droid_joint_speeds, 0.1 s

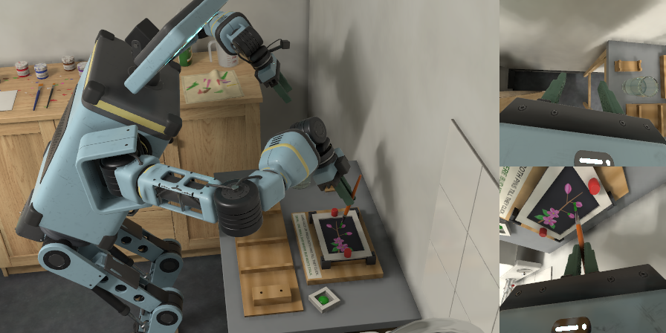R joints 128 44 -91 102 -118 89 -95, 624 -270 139, 49 -24 -84, 46 89 1, 8. L joints 134 55 -88 124 -107 78 61, 535 213 183, 55 -10 -83, -17 -99 0, 60. Torso joints 340. Base. Camera 285 -1507 1160, 6 81 -58, 99 -10 -4

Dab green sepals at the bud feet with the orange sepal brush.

[0.04, 0.10, 0.03, 0.23, 0.04, 0.11, 0.10, 1.00, 0.00, 0.00, 0.00, 0.01, 0.00, 0.00, 0.01, 0.45, 0.000, 0.000, 0.000, 0.00]
